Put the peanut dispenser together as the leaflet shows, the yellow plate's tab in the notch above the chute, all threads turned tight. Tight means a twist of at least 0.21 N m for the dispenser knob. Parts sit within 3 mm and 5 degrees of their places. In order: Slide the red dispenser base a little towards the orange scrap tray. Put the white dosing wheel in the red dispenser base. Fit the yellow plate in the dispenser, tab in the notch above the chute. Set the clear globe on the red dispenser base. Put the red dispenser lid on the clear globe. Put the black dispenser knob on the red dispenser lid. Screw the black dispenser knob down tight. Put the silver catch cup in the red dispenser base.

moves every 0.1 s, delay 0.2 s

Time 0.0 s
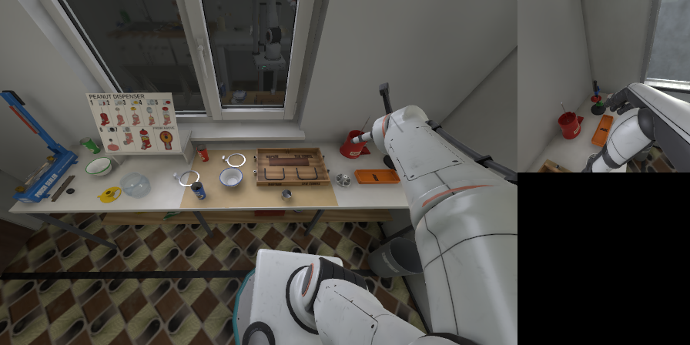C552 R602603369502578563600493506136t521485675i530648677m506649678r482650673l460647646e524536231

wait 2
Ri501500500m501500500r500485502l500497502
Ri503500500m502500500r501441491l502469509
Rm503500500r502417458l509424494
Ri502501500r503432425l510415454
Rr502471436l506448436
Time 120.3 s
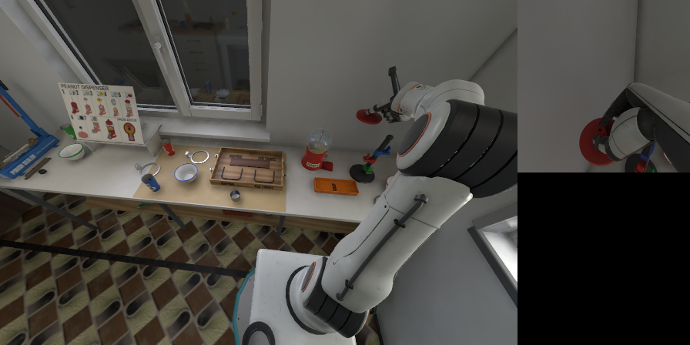C552 R624616428479575563595500532008t522545676i522585678m509564589r486561580l469559573e557540289

R457510506
R459510505
R467508504500501501500
R477505503
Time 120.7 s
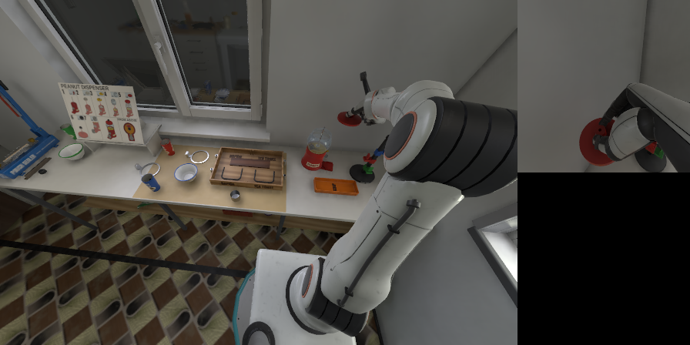C552 R605621431479575563595500532008t522545676i522585678m509564589r486561580l469559573e551538287

R487503501
hold
hold
hold
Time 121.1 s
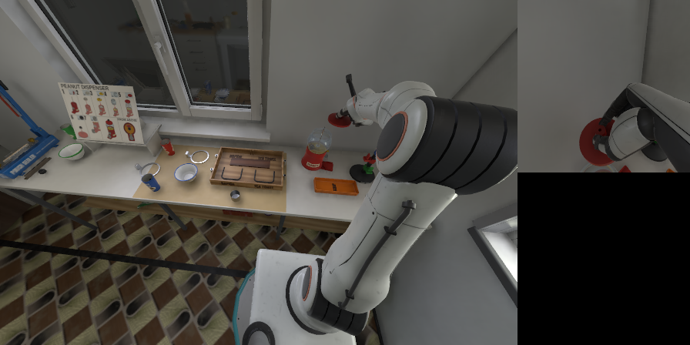C552 R597623433479575563595500531008t522545676i522585678m509564589r486561580l469559573e548538288

hold
hold
R501500498
hold
hold
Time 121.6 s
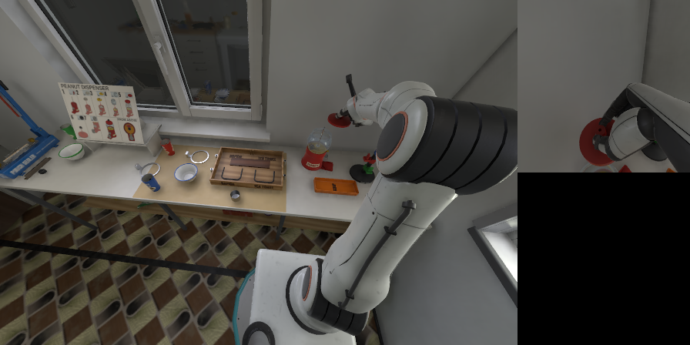C552 R597623433479575563595501531008t522545676i522585678m509564589r486561580l469559573e548538288

hold
R496499497
R491499495
R484498493501499499500
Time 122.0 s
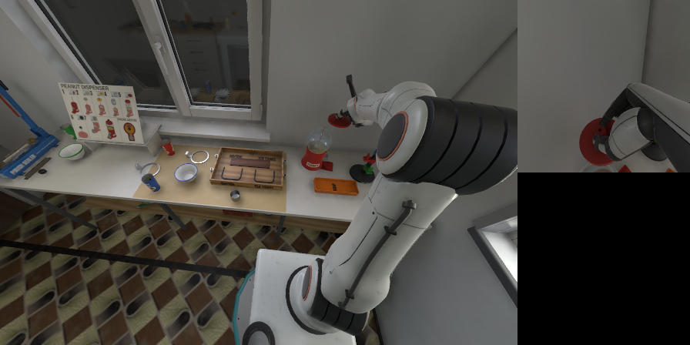C552 R597623432479575563595501531008t522545676i522585678m509564589r486561580l469559573e548538288

R478498492
R475499490
R475500490
R477501491500500499500
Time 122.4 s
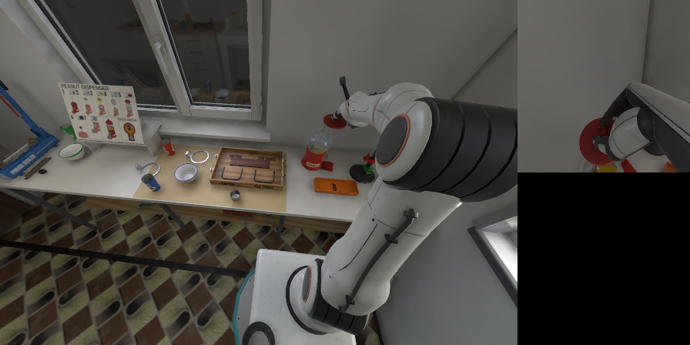C552 R589623430479574564595499532008t522545676i522585678m509564589r486561580l469559573e545537284

R480501492
R486501494500499500500
R491502496
R496504497
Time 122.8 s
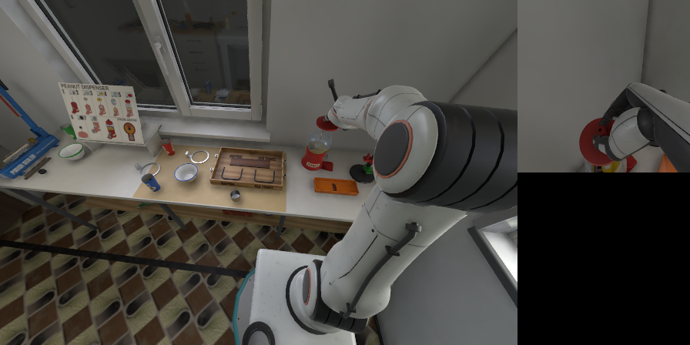C552 R580623427480574564595498532008t522545676i522585678m509564589r486561580l469559573e542535280

R498505498
R499505498
R500505498
R500506499
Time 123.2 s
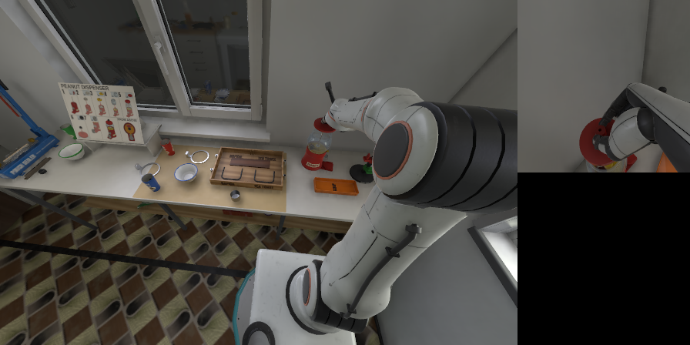C552 R578625426480574564595498532008t522545676i522585678m509564589r486561580l469559573e542535280

R500508499
R500508499
R500507498
R500505498
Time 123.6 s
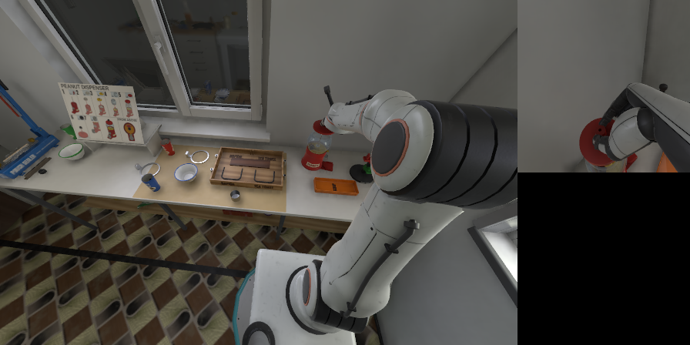C552 R578629426479574564595499532008t522545676i522585678m509564589r486561580l469559573e542535281

R500503499
hold
hold
hold
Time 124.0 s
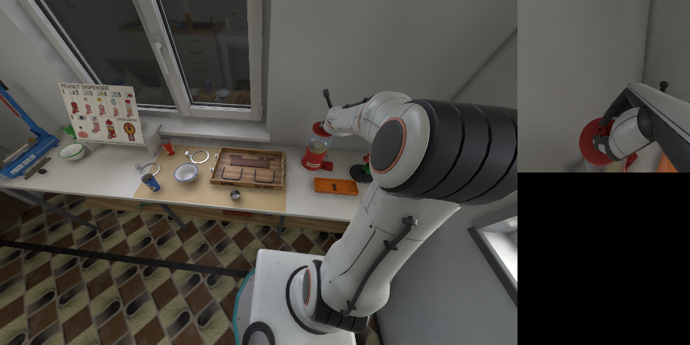C552 R578631426479574564595498532008t522545676i522585678m509564589r486561580l469559573e542536282

R500500498
R500502498
R500506499
R500508499
R500509499
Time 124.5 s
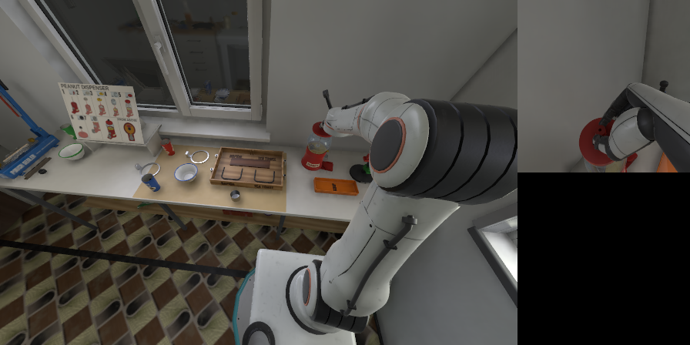C552 R578632426479574564595498532008t522545676i522585678m509564589r486561580l469559573e542536283

R500509498
R500510498
R500509499
R500507499
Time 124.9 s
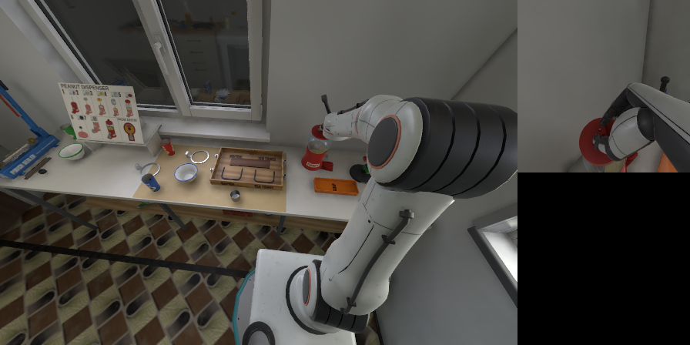C552 R578636426479574564595498532008t522545676i522585678m509564589r486561580l469559573e543536285

R500504498t501510497i501490497
Rt500503499i500497499
Rt500499500i500501500
Rt500499500i500501500
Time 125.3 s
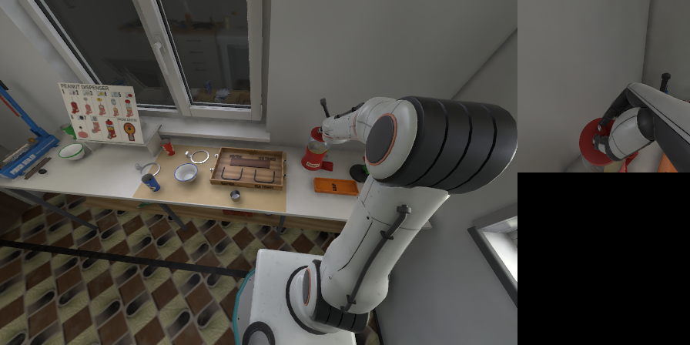C552 R578639426479574564595498532008t522545676i522585678m509564589r486561580l469559573e543537287

Rt500498500i500501500
Rt500498500i500502500
Rt500494500i500507500m500499503r500499502l500499502
Rt499493501i499507500r500498506l500500504
Rm500500507r500498505l501497507
Rt499498500i499501500m500497508r500498509l500499504
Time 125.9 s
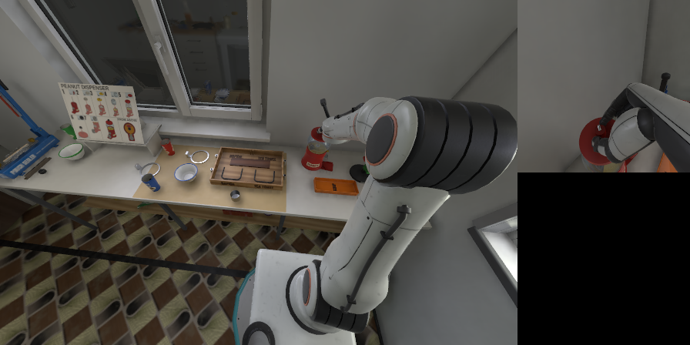C552 R578640426479574564595498532014t522541676i522590678m509563589r486560580l469559573e543537287

Rm500499510l501497505
Rt499500500m499501506r500499506l501498504
Rm499502505l501498504
Rm500500503r500500502
